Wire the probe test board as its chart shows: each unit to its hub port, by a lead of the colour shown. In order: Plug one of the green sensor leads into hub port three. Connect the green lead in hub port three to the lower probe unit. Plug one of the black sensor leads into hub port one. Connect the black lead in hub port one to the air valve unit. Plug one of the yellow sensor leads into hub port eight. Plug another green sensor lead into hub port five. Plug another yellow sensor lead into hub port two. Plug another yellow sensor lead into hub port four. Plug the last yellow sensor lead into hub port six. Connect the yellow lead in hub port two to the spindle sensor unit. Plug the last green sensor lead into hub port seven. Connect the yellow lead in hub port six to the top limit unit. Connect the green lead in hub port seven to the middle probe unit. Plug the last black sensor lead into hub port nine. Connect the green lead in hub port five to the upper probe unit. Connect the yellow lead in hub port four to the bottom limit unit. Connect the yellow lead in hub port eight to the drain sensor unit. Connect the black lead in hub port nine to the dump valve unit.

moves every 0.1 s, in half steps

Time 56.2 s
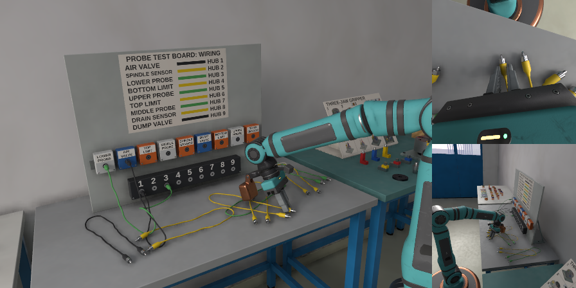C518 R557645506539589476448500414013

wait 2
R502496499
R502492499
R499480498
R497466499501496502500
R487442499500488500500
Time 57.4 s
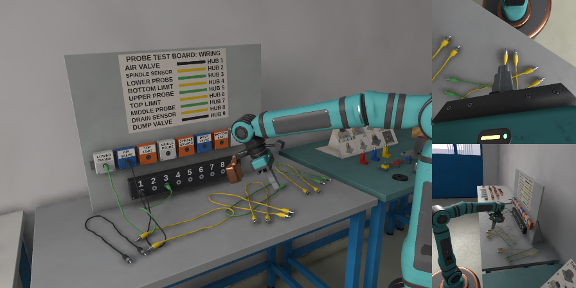C518 R548623506542590487470500405000

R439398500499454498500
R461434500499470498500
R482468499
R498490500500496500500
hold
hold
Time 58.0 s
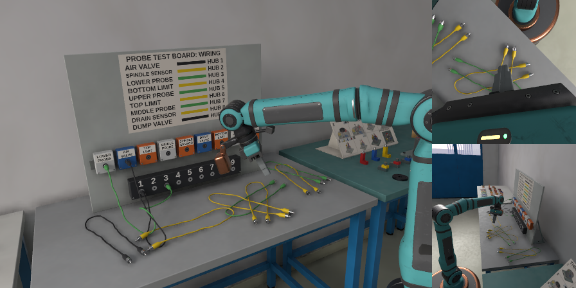C518 R540610507545589496491500400000

R502496498500500502533
R500496496500502504500
R497492490501508510500
R492486483502514518500
R484478474504522532500
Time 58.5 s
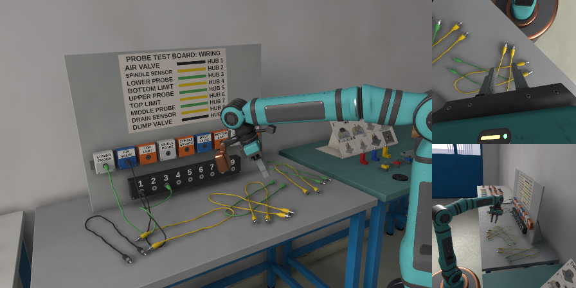C518 R539609505541591495487500401033

R478470465509530543500
R474464458514538552500
R471456453517542558500
R468452453522544560500
R467450454526544561500
